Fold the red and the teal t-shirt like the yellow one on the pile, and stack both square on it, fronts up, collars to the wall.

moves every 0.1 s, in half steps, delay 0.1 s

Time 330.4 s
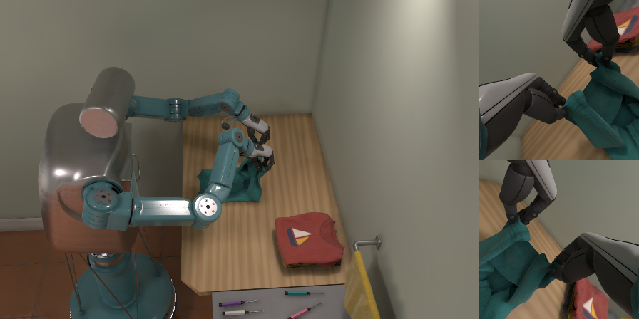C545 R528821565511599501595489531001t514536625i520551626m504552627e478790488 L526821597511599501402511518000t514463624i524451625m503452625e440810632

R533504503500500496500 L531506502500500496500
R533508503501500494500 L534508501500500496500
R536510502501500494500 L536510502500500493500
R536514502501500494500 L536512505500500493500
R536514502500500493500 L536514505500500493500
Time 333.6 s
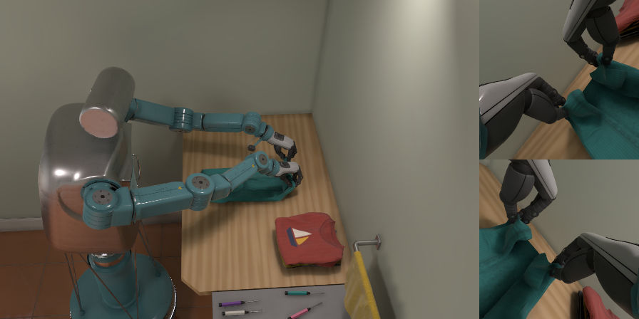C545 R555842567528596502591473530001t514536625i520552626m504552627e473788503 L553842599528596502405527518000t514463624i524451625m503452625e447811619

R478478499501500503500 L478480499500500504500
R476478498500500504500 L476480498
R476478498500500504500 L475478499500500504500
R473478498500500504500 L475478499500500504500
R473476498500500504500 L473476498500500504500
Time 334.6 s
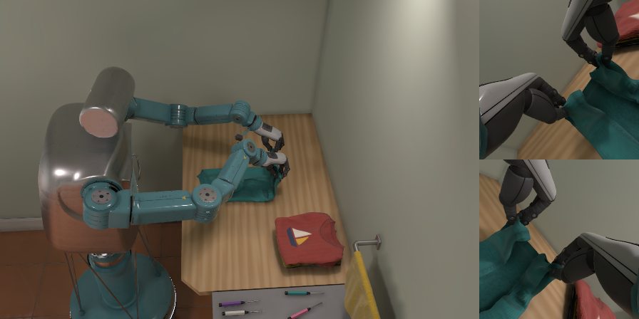C545 R540830566521598502593479530001t514536625i520551626m504552627e479784490 L538830598521598502404520517000t514463624i524451625m503452625e442812627

R469470498500500504500 L469470498500500504500
R469468498500500504500e507478488 L469468498
R466468499 L469468498500502504500
R467468497498500503500 L467470497
R467470497500500504500 L466470499500500504500
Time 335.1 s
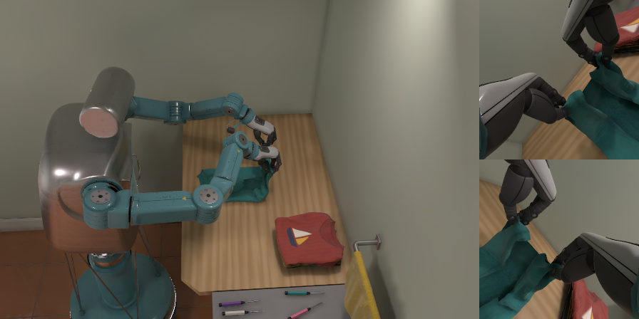C545 R532821566518598502594482530001t514536625i520551626m504552627e480780486 L530821597518598501403518518000t514463624i524451625m503452625e440811630

R464474498500500504500 L464474498
R462478499500500504500 L463478497500500504500
R460482498 L460482498
R458486497 L457486498
R458490497 L455490497
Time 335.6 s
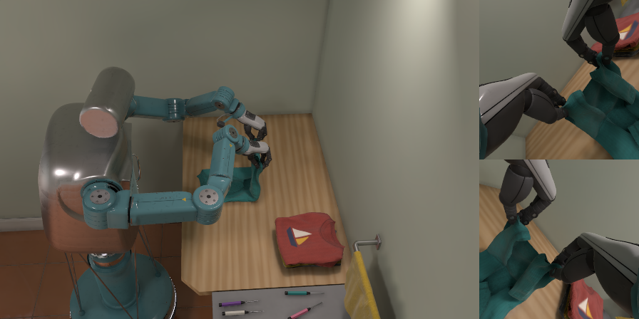C545 R522816565516599502594484530001t514536625i520551626m504552627e481778483 L519816597516599501403515518000t514463624i524451625m503452625e437811634

R457492498e501492494 L457494498
R458502497498500499500 L460502498499500497500
R460512498499500497500 L460512498
R463520497500500496500 L461520496499500497500
R463526497 L464524498499500497500
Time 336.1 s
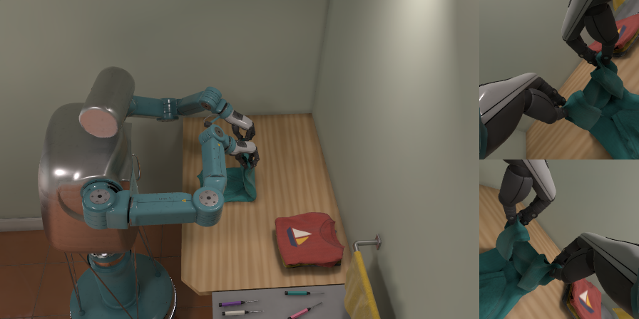C545 R511817564518598502594482531001t514536625i520551626m504552627e481779482 L509817596518598501403517517000t514463624i524451625m503452625e430814638

R465526496499500497500 L467524497500500496500
R469524498499500497500 L469524498
R470524499 L470524497501500498500
R470524499499500497500 L471524497501500498500
R471524497e499510502 L473524498
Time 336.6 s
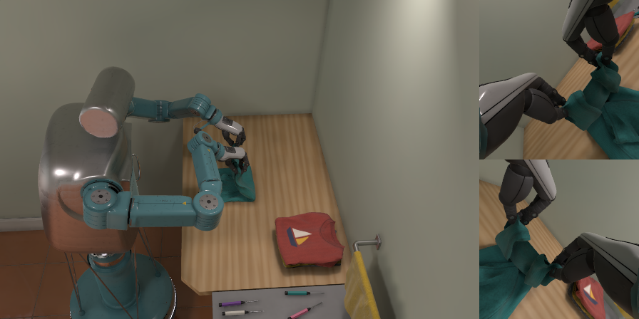C545 R503824564520598501593480531001t514536625i520551626m504552627e480783482 L501824595521598501404520517000t514463624i524451625m503452625e420819640

R473524498501500498500e499510502 L475524499499500497500
R478524499501500498500 L476524498
R478524499499500497500 L478522499501500498500
R480522498499500497500 L479522500501500498500
R480522498 L480522498499500497500
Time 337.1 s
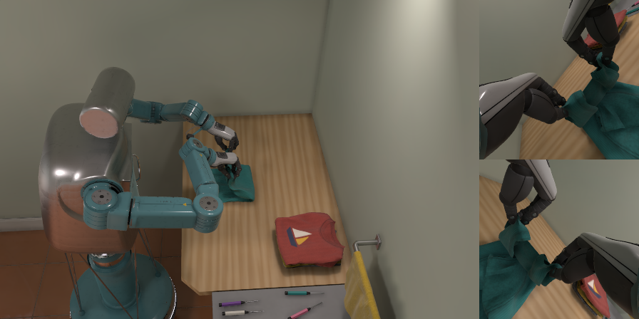C545 R497830563523597502593478530001t514536625i520551626m504552627e479787483 L494830595523597502404522517000t514463624i524451625m503452625e412822642

R482520499501500498500 L482520499
R484518500 L484518500501500498500e474500508
R491512499 L491512499
hold
hold
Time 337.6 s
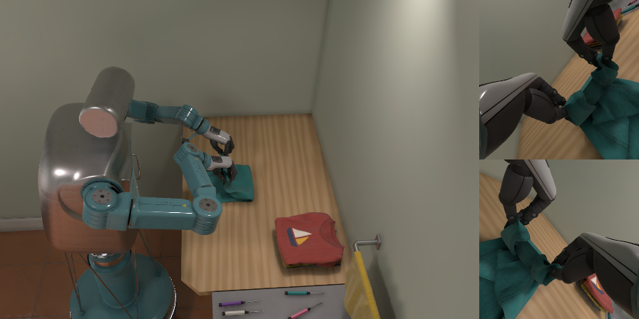C545 R494833563523597502592477530001t514536625i520551626m504552627e479789483 L491833595524597502404523517000t514463624i524451625m503452625e407822643

hold
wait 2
R494506499499500497500 L496506500
R489510499500500496500 L490512501499500497500
R484514500500500496500 L484514500500502496500
R482516499 L482516499
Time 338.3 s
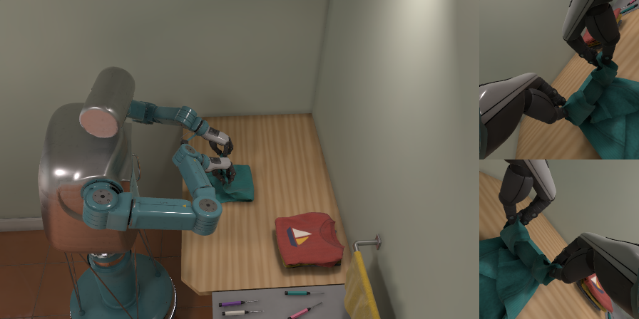C545 R492835563526597502592475530001t514536625i520552626m504552627e478790484 L490835595526597501405525518000t514463624i524451625m503452625e404823644

R480520498499500497500 L482518499500500496500
R480520498500500496500 L481520501
R479520500499500495500 L479520500500500496500
R479522500499500495500 L479522500500500496500
R478522499500500496500e494510510 L479522500500500496500
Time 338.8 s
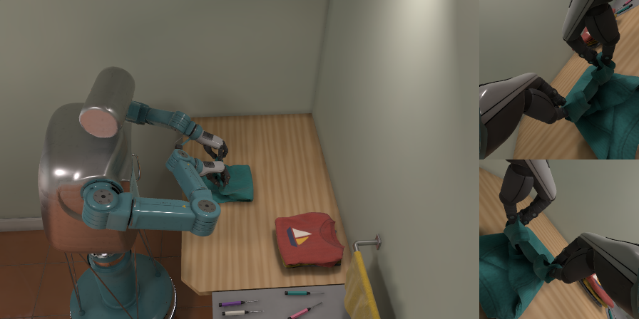C545 R487840563529596501591472530001t514536625i520552626m504552627e477794486 L485840595529596502406528518000t514463624i524451625m503452625e396824645

R478522499501500494500e494510510 L478522499500500496500
R479522497e494514510 L478522499500500496500
R479524497500500496500e492516509 L479524500500500496500
R479522500500500496500 L479522500501500494500
R479520500500500493500 L480520498501500494500
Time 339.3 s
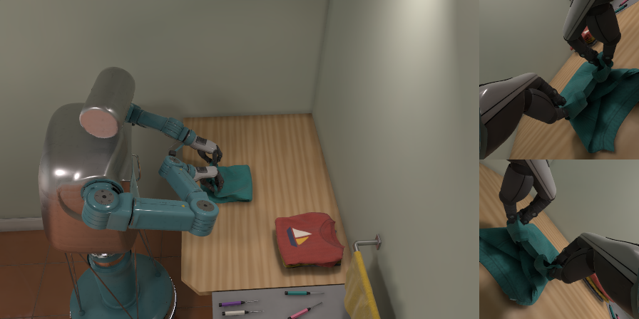C545 R481846562534594502590467530001t514536625i520552626m504552627e475798488 L479846594534594502407533518000t514463624i524451625m503452625e386824645

R482518499 L480520498500502496500
R483520497500500496500 L483520497500502496500
R485516498500500496500 L487516499500500496500
R487514499 L488514500
L493508500
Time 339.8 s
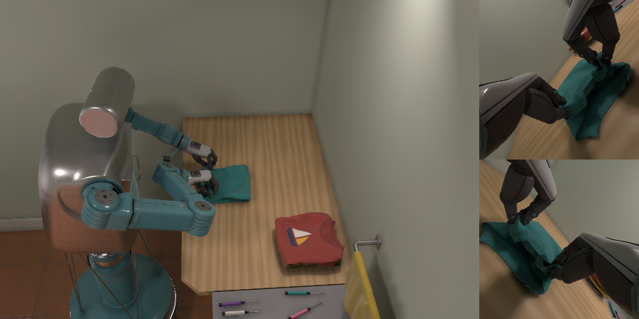C545 R477850562538593502588463530001t514536625i520552626m504552627e473801491 L475850594537593502409536518000t514463624i524451625m503452625e379824644

hold
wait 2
R500500500501500498500
Rt503520493i499487495 Lt503481493i495512494
R498500499501500503500t502513496i500494497m500497497 L497500501t502488496i496506497m501500499
R497500498500500507500t501505499i501501499m500502498 L496498500501500503500t501495499i498499499m501495500
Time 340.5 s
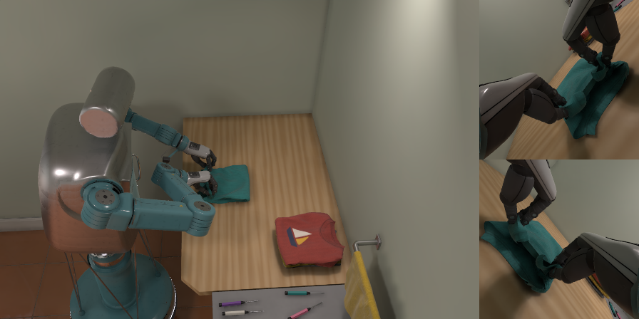C545 R477851562538592503588463530001t514536625i520552626m504552627e473802491 L475851594537593502409536518000t514463624i522450626m503452625e379824644

R497498498499500509500t501495500i501511500m500511500 L494496499500500507500t502505500i500487501m501487500
R496498500499500509500t501500500i500505500m500504499 L494496499499500509500t502501500i499494499m500493500
R493496500499500509500t500494500i500509499m501508499 L493498500499500511500t502508500i499490498m500490500
R491498499499500509500t500498499i500502499m500502499 L491498499499500509500t501503500i499498499m500497500
R489498499500500507500t500493500i500507500m500507500 L489498499500500507500t500508500i500493500m500493500
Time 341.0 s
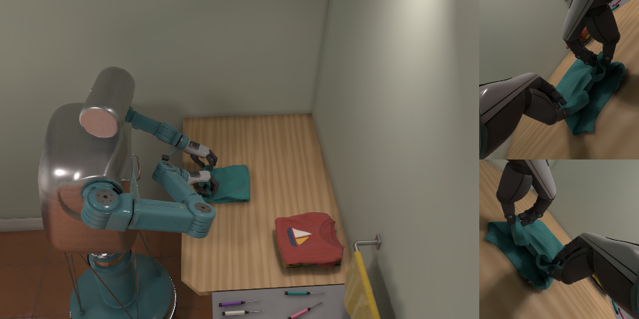C545 R475850562531595502591470530012t515534625i521561625m504561625e473802489 L473850594531595502406530518012t515466624i521439624m504440625e381823645

R489500499499500506500t500497500i500502500m500502500 L488500500499500506500t500504500i500497501m500496501
R487498499499500506500t500493500i500506500m500506500 L488500500499500506500t500507500i500494500m500493500
R488498500500500504500t500496500i500503500m500503500 L488500500499498506500t500503500i500497500m500496500
R488498500500500504500t500495500i500505500m500505500 L489498499500500507500t500504500i500496500m500496500
R491498499500500507500e501496503 L492498498500500507500t500503500i500497500m500497500
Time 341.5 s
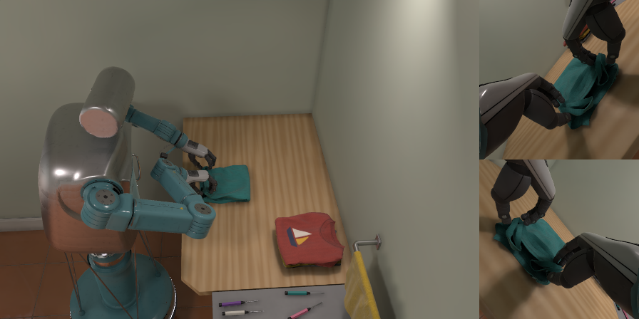C545 R472850561526597502592475530026t515526624i521567625m504567625e472803489 L470850594525597501405525518026t515474624i521433625m504432625e381822646

R493498500499500509500t500497500i500503500m500503500 L494496499500500507500t500503500i500497500
R498496499499500509500t500497500i500503500m500503500 L498494499498500508500t500503500i500497500m500497500
R501490498499500509500m500502500 L502490501499500509500
R504484500499500509500t500497500i500503500m500503500 L506486501499500509500t500503500i500497500m500497500
R506478501499500511500 L509480501499500511500
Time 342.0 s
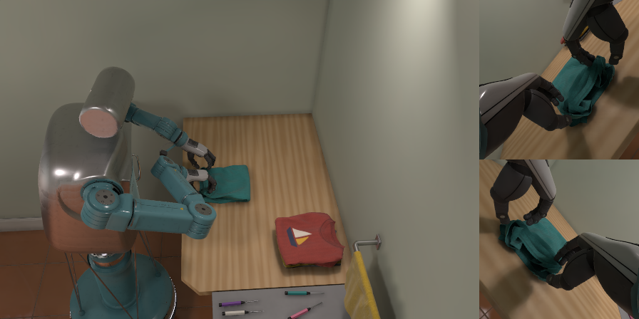C545 R471849561518598502594482530034t515522624i521571625m504572625e473801488 L469848594518598501403518518034t515477624i521429625m504428625e386822647

R506472501499500511500t500497500i500502500m500502500 L509474501499500511500t500503500i500497500m500498500
R509470501499500511500 L509470501500500512500
R510470499499498509500t500498500i500502500m500502500 L507470500501502510500t500502500m500498500
R512472495499492506500 L509470501501508505500
R515474490499486502500t500498500 L511472501501512503500t500502500i500499500
